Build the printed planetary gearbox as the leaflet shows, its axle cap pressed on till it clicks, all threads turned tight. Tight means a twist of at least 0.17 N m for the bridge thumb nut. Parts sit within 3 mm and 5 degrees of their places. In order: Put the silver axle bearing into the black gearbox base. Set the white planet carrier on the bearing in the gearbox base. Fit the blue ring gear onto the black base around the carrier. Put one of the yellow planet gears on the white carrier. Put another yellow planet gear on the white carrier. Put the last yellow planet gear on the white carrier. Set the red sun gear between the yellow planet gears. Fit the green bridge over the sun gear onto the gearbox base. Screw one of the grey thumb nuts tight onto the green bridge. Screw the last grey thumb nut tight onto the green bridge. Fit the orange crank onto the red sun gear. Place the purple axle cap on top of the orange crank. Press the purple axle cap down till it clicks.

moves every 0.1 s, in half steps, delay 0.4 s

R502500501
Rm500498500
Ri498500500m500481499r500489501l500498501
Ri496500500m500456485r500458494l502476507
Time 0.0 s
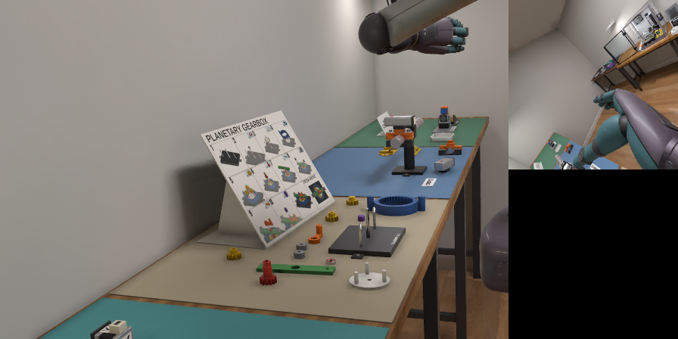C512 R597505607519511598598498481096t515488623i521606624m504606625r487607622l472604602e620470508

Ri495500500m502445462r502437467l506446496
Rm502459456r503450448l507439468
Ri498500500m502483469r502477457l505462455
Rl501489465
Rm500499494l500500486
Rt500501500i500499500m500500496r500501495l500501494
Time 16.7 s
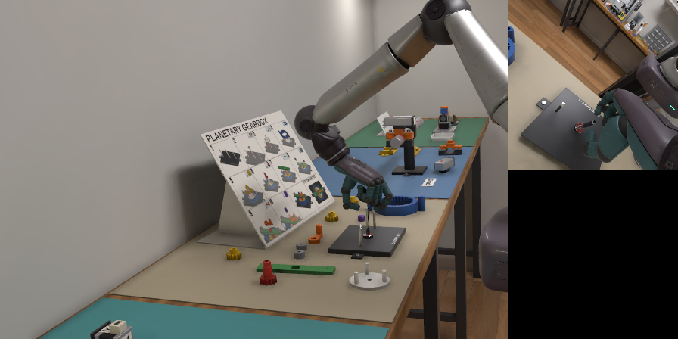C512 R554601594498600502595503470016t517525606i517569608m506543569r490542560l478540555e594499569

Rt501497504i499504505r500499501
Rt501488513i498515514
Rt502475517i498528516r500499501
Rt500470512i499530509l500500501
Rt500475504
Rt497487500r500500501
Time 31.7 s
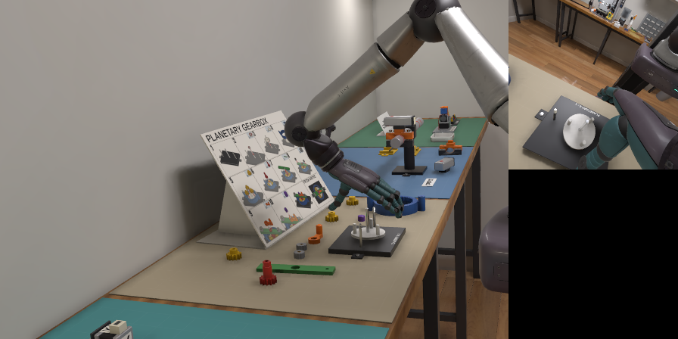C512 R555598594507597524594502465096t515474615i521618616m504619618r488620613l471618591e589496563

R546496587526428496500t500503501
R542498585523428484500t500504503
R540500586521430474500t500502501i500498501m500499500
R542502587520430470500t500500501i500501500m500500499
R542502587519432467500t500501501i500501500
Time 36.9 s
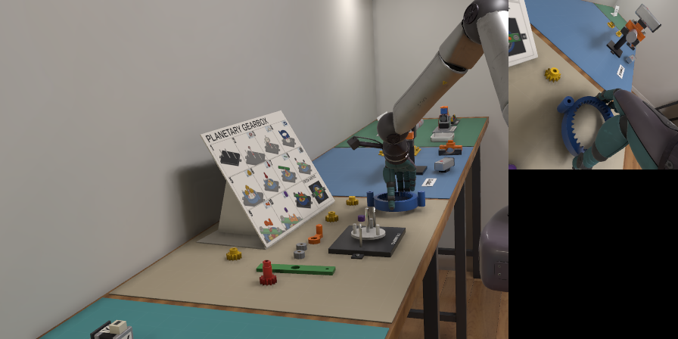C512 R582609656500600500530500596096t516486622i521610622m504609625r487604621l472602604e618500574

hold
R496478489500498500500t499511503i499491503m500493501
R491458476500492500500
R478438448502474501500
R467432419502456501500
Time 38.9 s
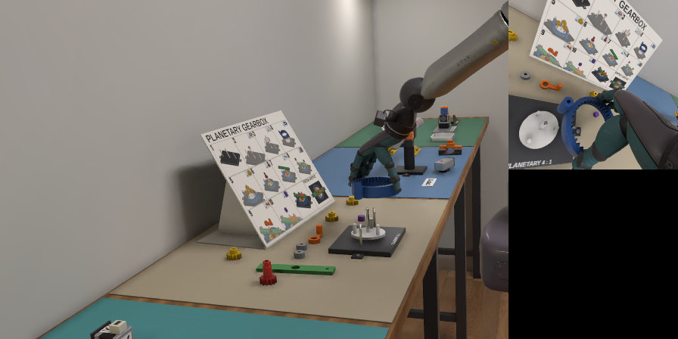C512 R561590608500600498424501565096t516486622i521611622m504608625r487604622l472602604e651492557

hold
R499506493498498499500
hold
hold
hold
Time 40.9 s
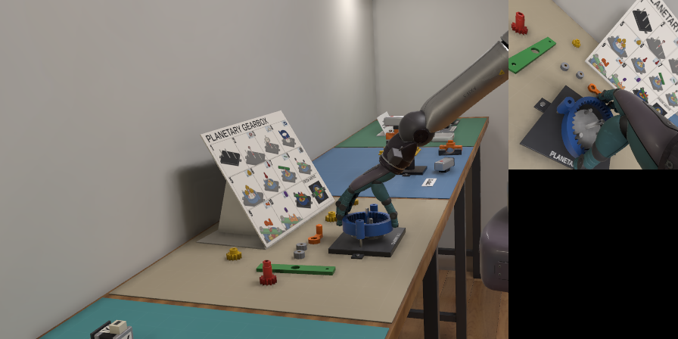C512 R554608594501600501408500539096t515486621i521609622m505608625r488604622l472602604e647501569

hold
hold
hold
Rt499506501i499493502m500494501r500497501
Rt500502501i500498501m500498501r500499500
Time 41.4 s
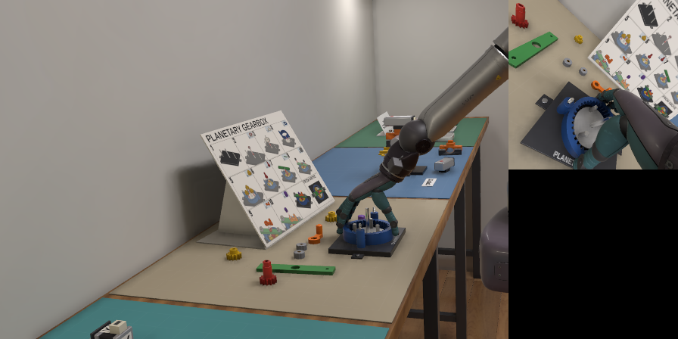C512 R554611594501600501408500539096t515485621i521610622m505608625r488603622l472602604e645501570

Rt500499499i500501499m500501499r500501500l500501499
Rt500497498i500503498m500503498r500503499l500503498
Rt500496498i500505497m500505497r500506498l500506497
Rt500494497i500506496m500508495r500510495l500509494
Rt500496498i500503498m500506496r500510495l500508495
Rr500507496
R500498500l500503498
R500488500
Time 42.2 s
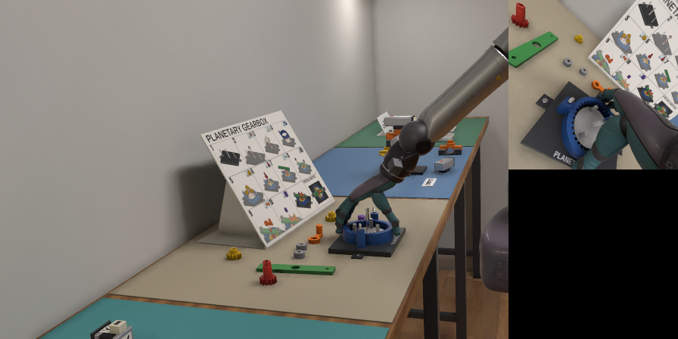C512 R554611594501600501408500539096t515480619i521614620m504612623r487608621l472606601e645501570

R500476500
R501458498
R502444496
R502444496
R502454496
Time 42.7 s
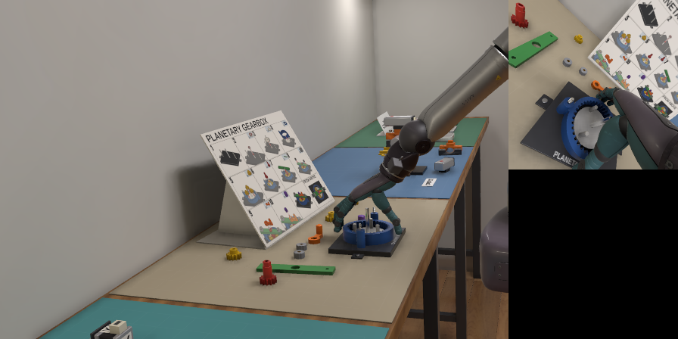C512 R554610594501600501408500539096t515477617i521616618m504617619r487617616l472613596e646500569

R501472498
R501486498
hold
hold
hold
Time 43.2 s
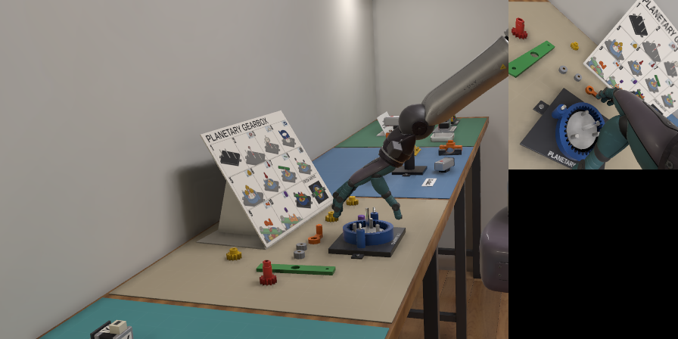C512 R554601594501600501408500539096t515477617i521616618m504617619r487617616l472613596e652500566

hold
Rt500501501i499499501m500492502r500498501
Rt500504503i497495503m499466500r500481503l500492505
Rt500508505i495492505m500441482r501442492l503462511
Rt500510505i495491505m502441463r502429462l506433492
Rt500507503m503463458r502450452l506438462
Rm502486473r501483463l504467457
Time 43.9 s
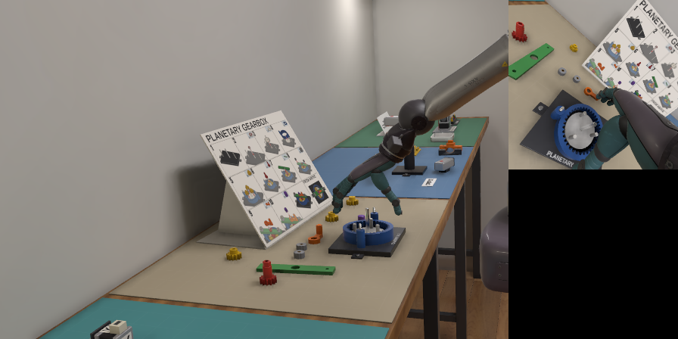C512 R554600594501600501408500539096t515478618i521615619m504612620r487615616l472613596e652500566

Rr501497484l501493474
Rm500499496r501499494
Rr501499497l501500498
Rm500500499r500500498l501500498
hold
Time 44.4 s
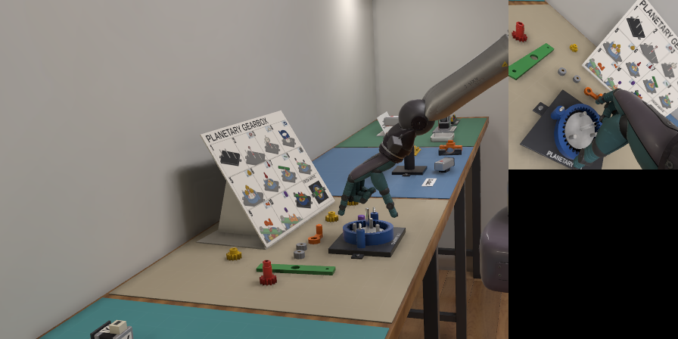C512 R554600594501600501408500539072t515488623i515606624m506544577r489541571l478539566e652500566

Rl500500498
hold
hold
Rl500500499
hold
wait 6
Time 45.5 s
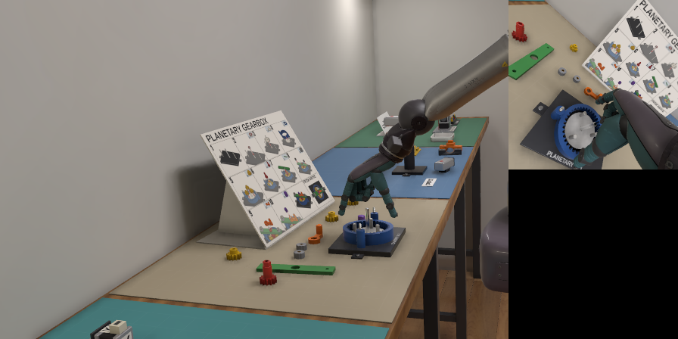C512 R554600594501600501408500539072t515488623i515605624m506543574r490540566l479539560e652500566

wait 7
R495484498500502500500t501504502i500492502e496490494
R487470499501506503500t500512502i500483502e490478484
R473460497504514506500t500513501i500484501e458446466
R459462494508520512500t500512501i500489500e409410439
R453470487509524515500i500490500e389404430
R456480485509522515500i500488500e433448463
R464486488506520516500t500502498i500489500e491504509
R470490493508518517500t500506499i500488500
R472488498510518518500t500509500i500494500
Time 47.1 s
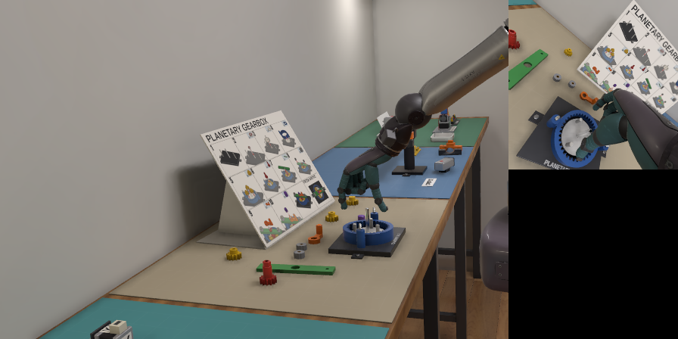C512 R550595594497600503412496546047t515503627i515587626m506543574r490540566l479539560e642489558

R472490498510518516500t500510500i500495500
R463492494512524521500t500511500
R450494490515534529500t500510500
R433496487515544535500t500501499i500497499
R423496487512550536500t500504499i500493498m500500499r500500498l500501499
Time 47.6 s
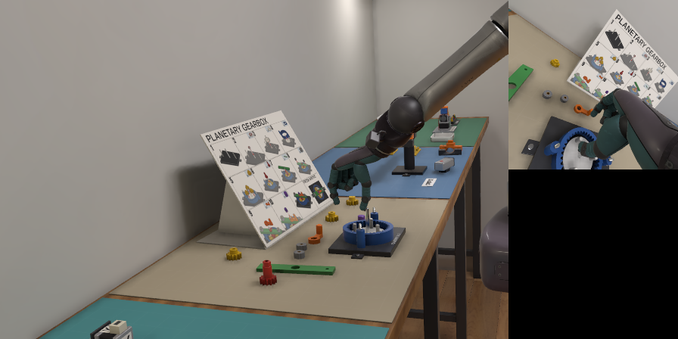C512 R542592592488599510419484557031t515511625i515571626m506543574r490540566l479539560e643494564

R418498487501554531500t500501500i500499500m499500500r500500499l501500500e387580580
R415502488492558527500t500506499i500496499m500500499l500500499e368566563
R415504488482558525500t500511498i501493498m500500497r500501498l500500498e361558544
R415506488479558521500t499500500i500503500m500500499r500500499l500500499e359552530
R415506488477558521500t500499501m500500502r500500501l500500501e362550518
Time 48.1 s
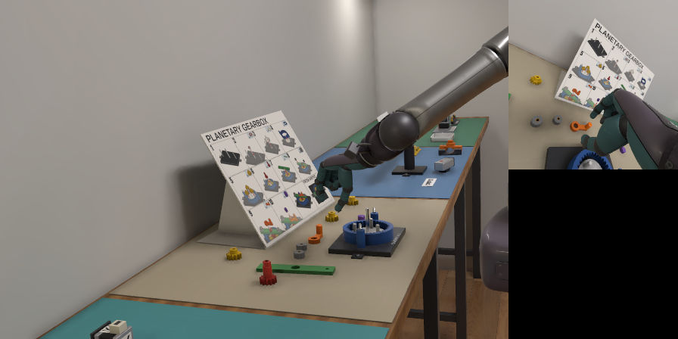C512 R530591591473593523442465573019t515521624i515565624m506543574r490540565l478539559e635512582

R414506487477558521500i499507502m500500502e364550509
R415506488474556519500m500500502e375552500
R415508488470554517500
R415510490467552516500
R410512490465552515500l501500500
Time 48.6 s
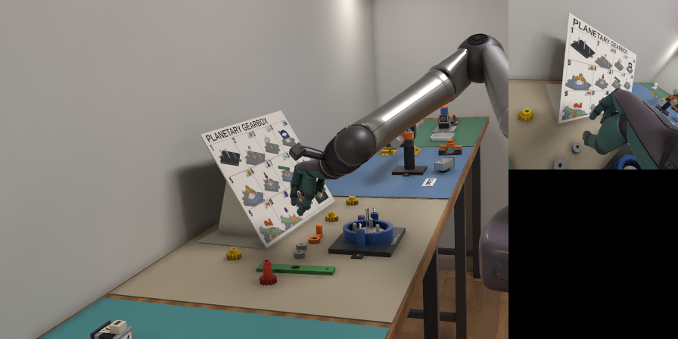C512 R512592589467591524482469593016t515525624i516568625m506543573r490540565l478539559e608523588

R406516488469552515500
R403522487478550514500
R416526486488542512500
R437528489496532509500
R464522492499520506500e449534477
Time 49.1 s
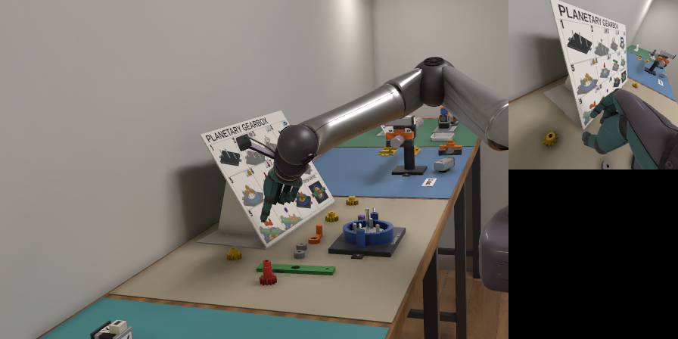C512 R494594586464592517521490597017t515525624i515569626m506543575r490540566l479539559e586533586

R484512497e475522488
hold
R500500500
hold
hold
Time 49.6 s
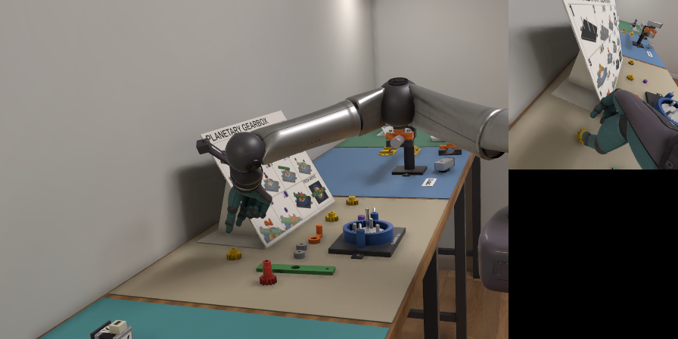C512 R480599584463591519545500589017t515525624i515569626m506543575r490540566l479539559e570541579

R502506501
R502514501
R502528501500498500500
R503540499
R503550499
R503552499500498500500
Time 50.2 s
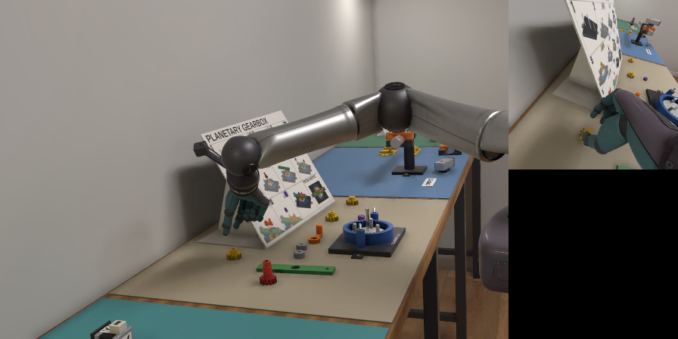C512 R479601584462591519545500589017t515525624i515569626m506543575r490540566l479539559e570541579

R503544499
R503532499
R503518499
hold
hold
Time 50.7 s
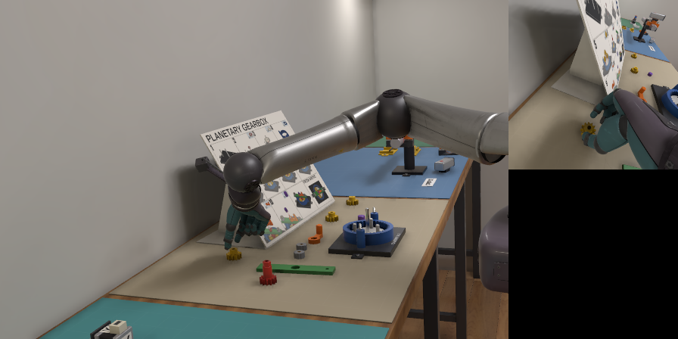C512 R479610584462591519544500590017t515525624i515569626m506543575r490540566l479539559e569545579

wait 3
R502498501
hold
hold
R504498502t500505500i500494500
hold
Rt500505500i500494500
Rt500504500i501494500
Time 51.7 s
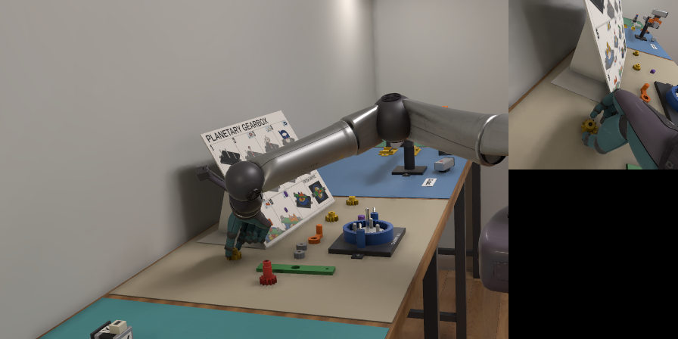C512 R479612584462591519544500590017t515525624i515569626m506543575r490540566l479539559e569547579

Rt500504500i501494500
Rt500504500i501493500
Rt500503499i500496498m500500499
Rt501508498i501492497m500500497r500500498l500500498
R501496498t501509497i501492496r500500497
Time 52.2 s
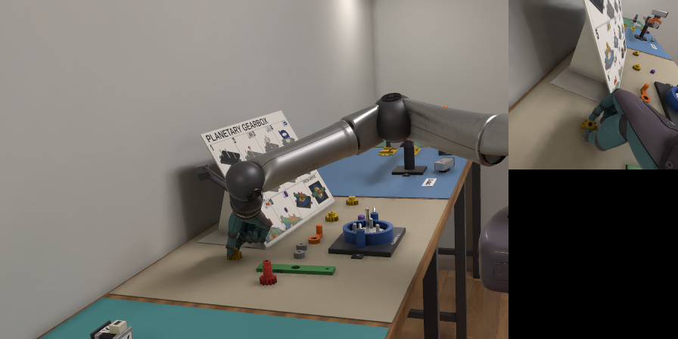C512 R480612585462591519544500590007t515531625i516561626m506543575r490540566l479539559e569547580

R501490498t500510497i501491497m500500497l501500497
R501480498m500500497r500500497
R502470501m500500497r500500497l501501497
R502462501t501509498m500500497
R502456501m500500497r500500497l500500498e506484501
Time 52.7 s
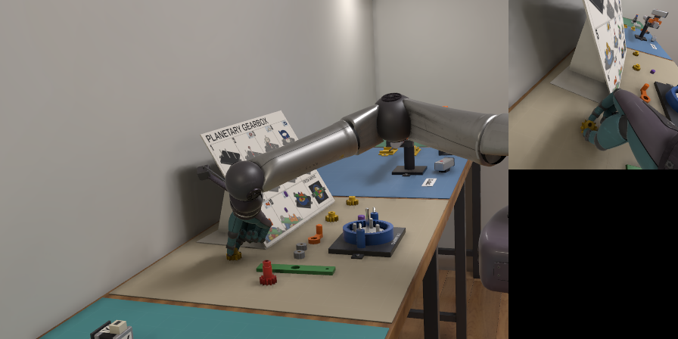C512 R480612584462591519544500590005t515531624i516560625m506543572r490540563l479539557e569546579

R503462499m500500497l500500498
R503474499m500500497r500501497l500500498
hold
Rm500500497l500501499
hold
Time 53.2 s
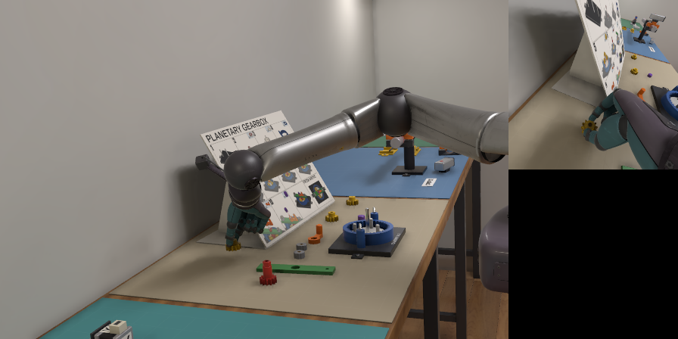C512 R479605585462591519544500590005t515531624i516560625m506544567r490540559l479540554e570543579

Rm500501498r499501499l500501499
R504496500
R514480502500502500500
R531462505500508500500r500501499l500501499
R565446512499520502500
R597438518499532502500e555432514
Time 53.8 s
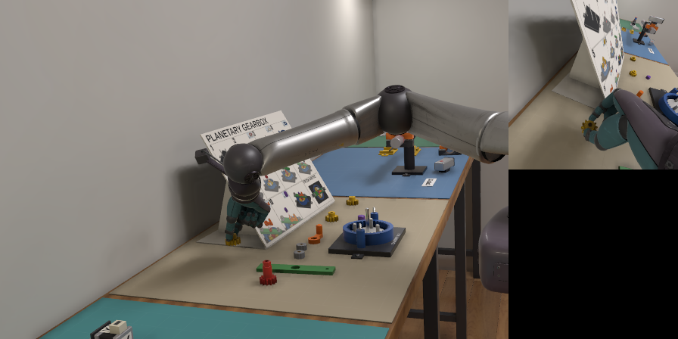C512 R480604585462591519544500590006t515531624i516560625m506544563r490542557l478541552e570543580

R626440522501542503500e565396503
R642442527502552501500e567364484
R650446527503558499500e565352464
R652446528501564498500e564358452
R652448528500566500500e565380453
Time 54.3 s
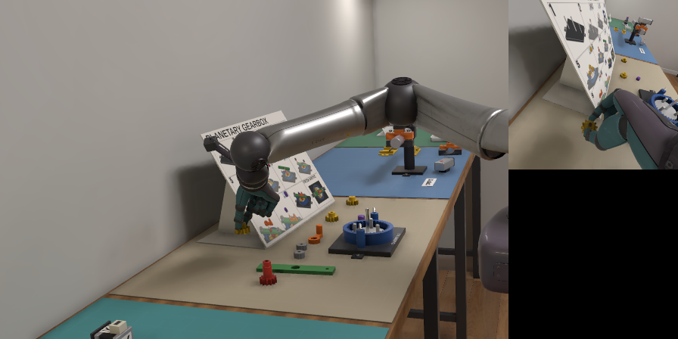C512 R490596587464590523554500584006t515531624i516560625m506545563r490542556l478542551e578533582

R651446529500568500500e565392448
R651448529500566500500e570412457
R651448529501564498500e571418451
R650454529501560498500e573426452
R642464527501554498500
